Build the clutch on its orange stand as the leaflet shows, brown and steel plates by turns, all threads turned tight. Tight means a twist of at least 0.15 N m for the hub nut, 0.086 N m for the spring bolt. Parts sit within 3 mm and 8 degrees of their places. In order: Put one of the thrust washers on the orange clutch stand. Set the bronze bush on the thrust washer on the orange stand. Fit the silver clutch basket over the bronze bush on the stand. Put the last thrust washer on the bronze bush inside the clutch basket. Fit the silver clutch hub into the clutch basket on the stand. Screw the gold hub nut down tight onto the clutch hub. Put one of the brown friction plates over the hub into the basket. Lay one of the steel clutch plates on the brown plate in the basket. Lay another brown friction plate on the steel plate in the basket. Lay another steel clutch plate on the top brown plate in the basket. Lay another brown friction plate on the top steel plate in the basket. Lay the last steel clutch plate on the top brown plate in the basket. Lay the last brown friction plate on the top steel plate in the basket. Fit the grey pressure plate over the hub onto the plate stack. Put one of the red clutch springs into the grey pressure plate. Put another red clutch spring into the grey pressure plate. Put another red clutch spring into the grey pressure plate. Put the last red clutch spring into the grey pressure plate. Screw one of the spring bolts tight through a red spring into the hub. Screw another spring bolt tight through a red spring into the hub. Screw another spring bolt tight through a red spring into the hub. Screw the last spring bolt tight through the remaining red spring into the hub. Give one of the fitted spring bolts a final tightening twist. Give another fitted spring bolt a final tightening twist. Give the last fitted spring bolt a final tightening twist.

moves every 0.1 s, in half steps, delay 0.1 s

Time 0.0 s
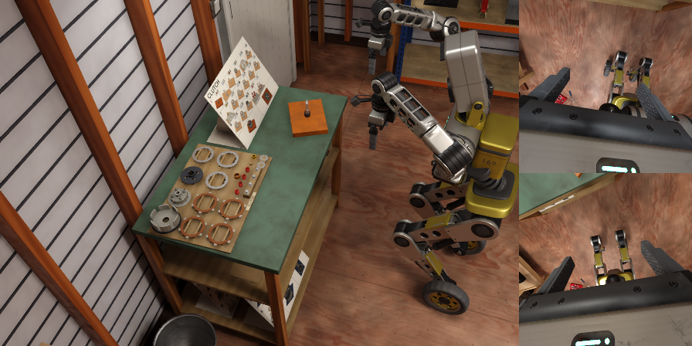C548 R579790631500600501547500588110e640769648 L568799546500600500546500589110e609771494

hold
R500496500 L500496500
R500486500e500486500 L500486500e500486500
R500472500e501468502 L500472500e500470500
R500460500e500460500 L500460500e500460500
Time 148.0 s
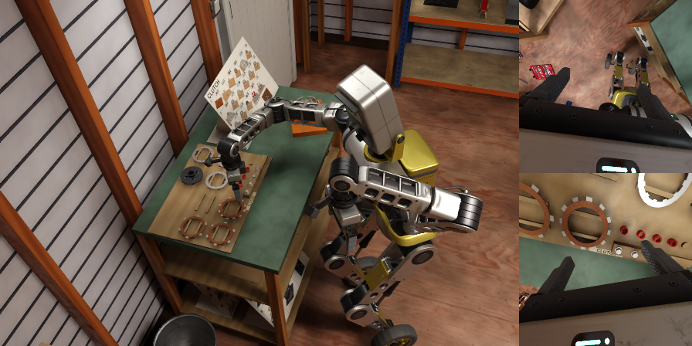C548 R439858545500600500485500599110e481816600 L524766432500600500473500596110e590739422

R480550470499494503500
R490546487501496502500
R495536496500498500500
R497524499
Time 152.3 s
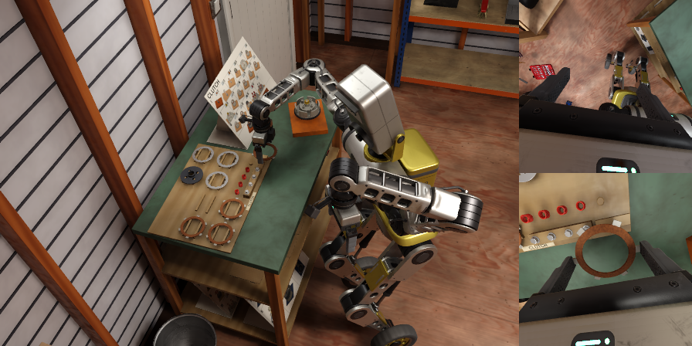C548 R472853595499600500534500594107e530794642 L524766432500600500473500596110e590739422

R561484589502524499500e605446506
R561484589502524499500e605452497
R562484591500524500500e601458487
R560482592500526500500
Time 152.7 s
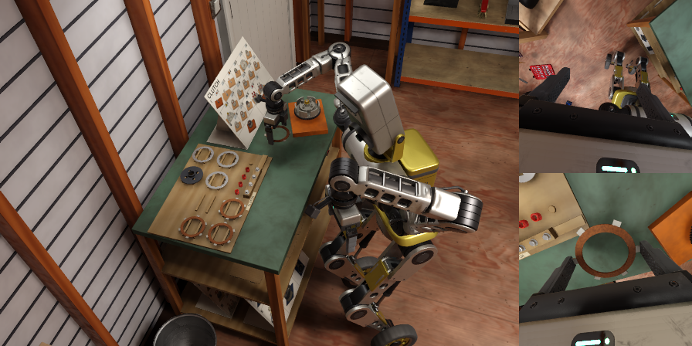C548 R485849615500600500551500586107e554783642 L524766432500600500473500596110e590739422

R559482590500524500500
R559484590502524499500
R561484589502524499500
R561484589500524500500
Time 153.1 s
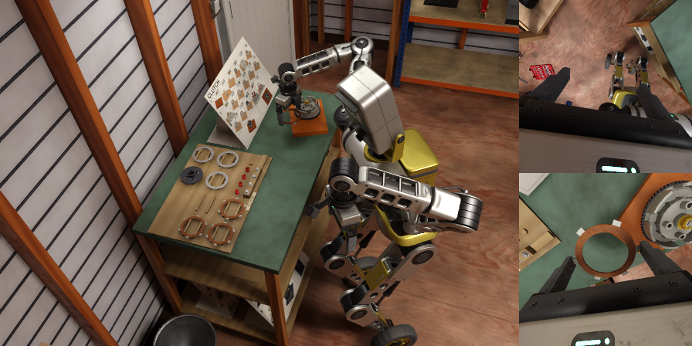C548 R498846635500600500566500575107e571778637 L524766432500600500473500596110e590739422

R555484583500522500500e546498480
R550488575502520499500e533502485
R543500563501518497500
R532516546501514497500
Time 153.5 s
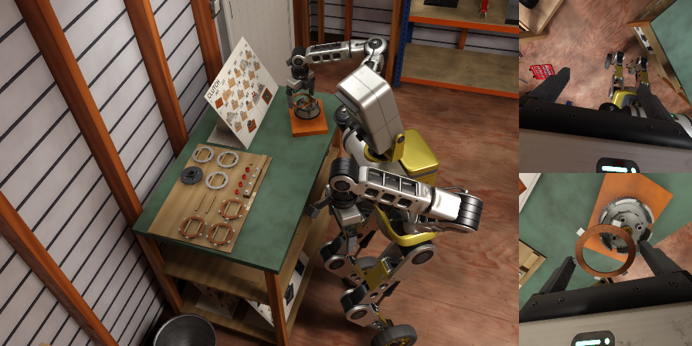C548 R510843653500600500578500563107e579778634 L524766432500600500474500596110e590739422

R520528530502508499500
R511528515
R502520503
hold
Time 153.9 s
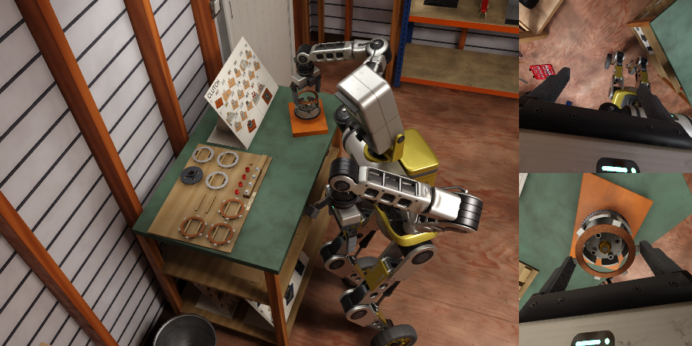C548 R514848659500600500581500559107e580779634 L524766432500600500474500596110e590739422

hold
R500500500
hold
R500508500
R500524500
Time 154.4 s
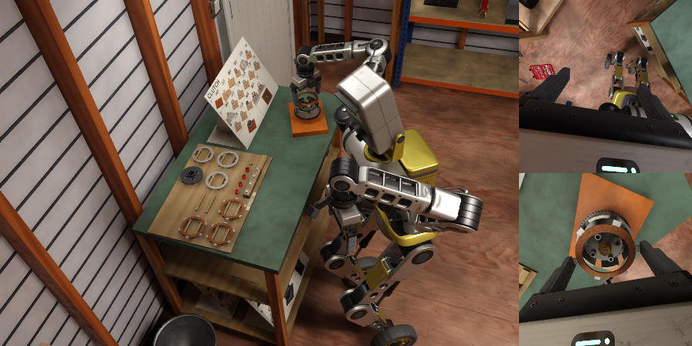C548 R514849659500600500581499559107e580779634 L524766432500600500473500596110e590739422

R500530500
R500526500
R500518500
hold
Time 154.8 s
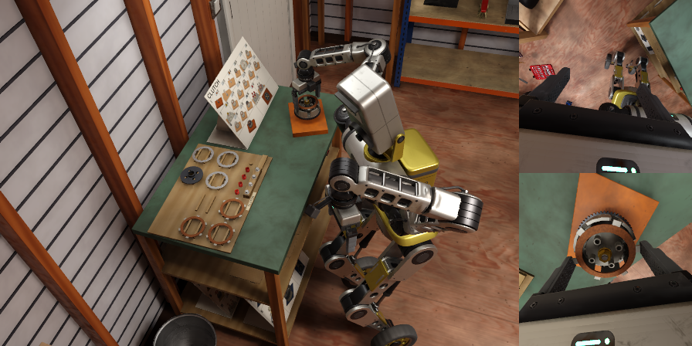C548 R514855659500600500581500559107e579780635 L524766432500600500474500596110e590739422

hold
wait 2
R500502500
R500506500
R500508500
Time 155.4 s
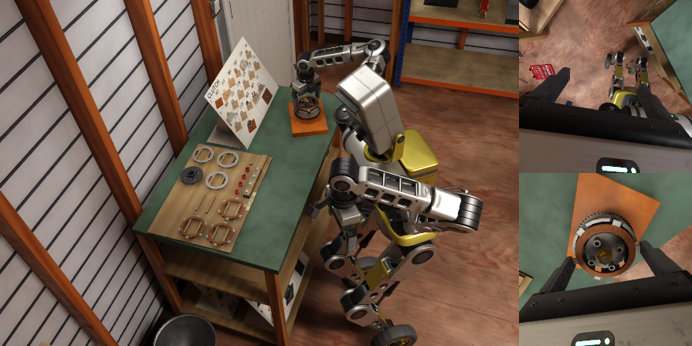C548 R514856659500600500581500559107e578781635 L524766432500600500473500596110e590739422

R500510500
R500512500
R500512500
R500512500
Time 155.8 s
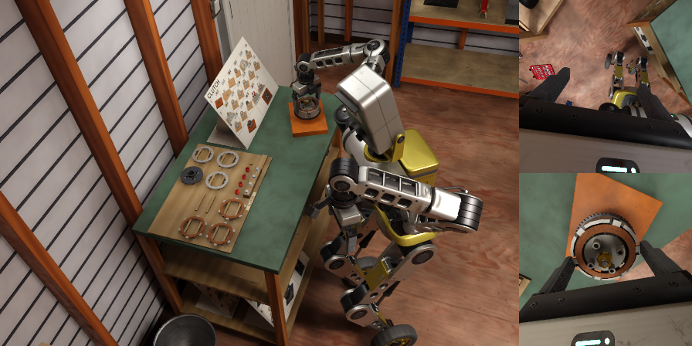C548 R514858659500600500581500559107e578781635 L524766432500600500473500596110e590739422

R500512500
R500510500
R500510500
R500512500
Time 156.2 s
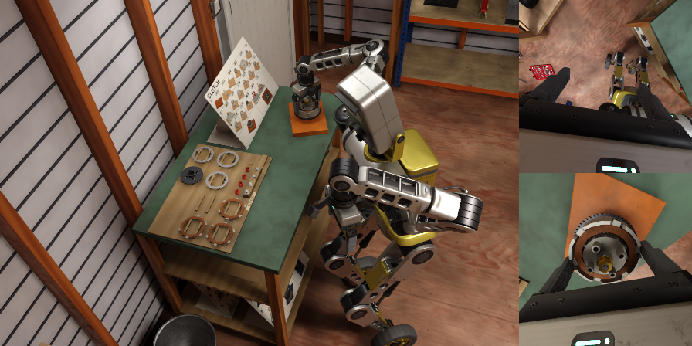C548 R514861659500600500581500559107e577782636 L524766432500600500474500596110e590739422

R500510500
hold
hold
R500500500500500500510
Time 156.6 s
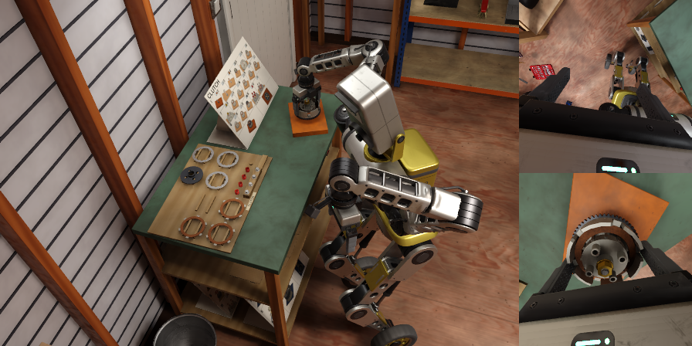C548 R514862659500600500581500559107e577782636 L524766432500600500473500596110e590739422

hold
R500494500
R500470500
R499442498e513490490
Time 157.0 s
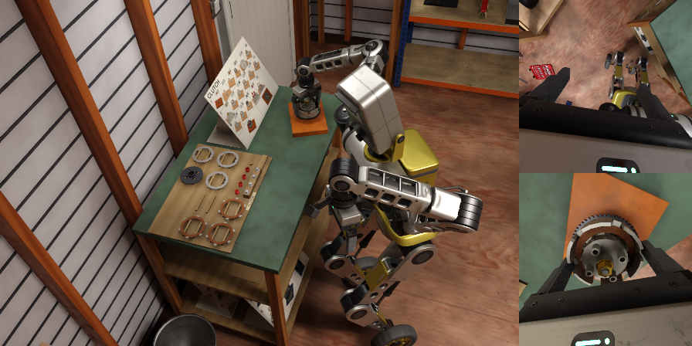C548 R514861659500600500581500559110e578781635 L524766432500600500473500596110e590739422

R493422492498502501500e510484490
R482416485498504501500e499480494
R457444465500506500500e478486506
R432480442500508500500e455496519
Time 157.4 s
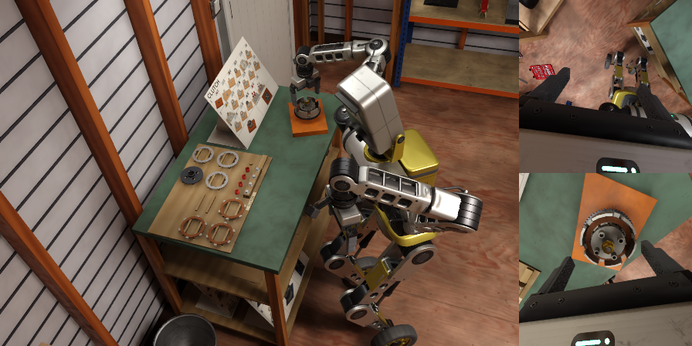C548 R511844656500600500582500557110e577778634 L525766432500600500474500596110e590739422

R420504433500508500500
R420512433500510500500
R420514433500510500500
R419516432500508500500
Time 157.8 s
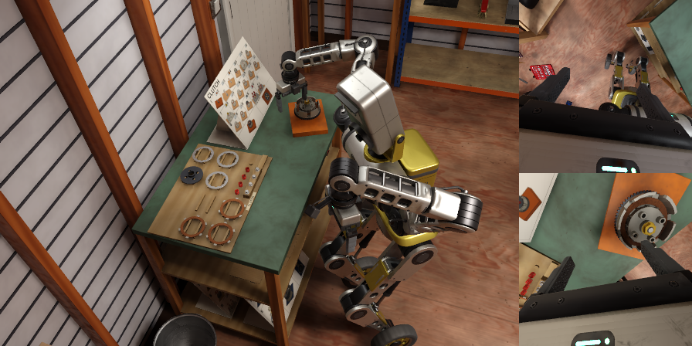C548 R494845641500600500586500551110e563779640 L524766432500600500474500596110e590739422

R419516432500508500500
R420514433500508500500
R421514435498508501500
R420516433498508501500
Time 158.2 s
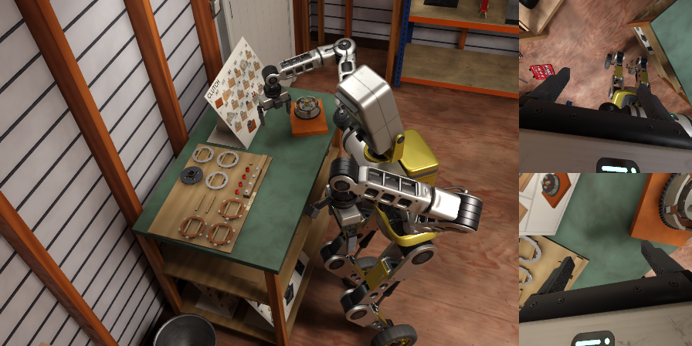C548 R476848626500600500589499546110e543786643 L524766432500600500474500596110e590739422

R420516433500508500500
R420516433500508500500
R420514433501508502500
R420514433501508502500
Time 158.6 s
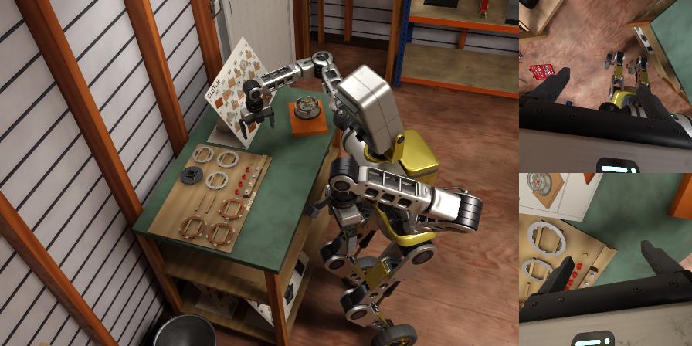C548 R458851611501600500592500540110e521800640 L524766432500600500474500596110e590739422

R420514433500508500500e407554455
R419516432500508500500
R419514432501508502500
R421516432501508502500
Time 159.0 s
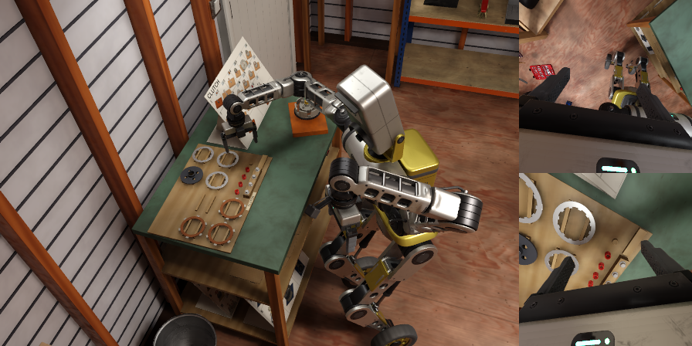C548 R441854596501600500594499534110e501811628 L524766432500600500474500596110e590739422

R422516434501508502500
R424520438501508502500
R438530448500508500500
R451542459500506500500
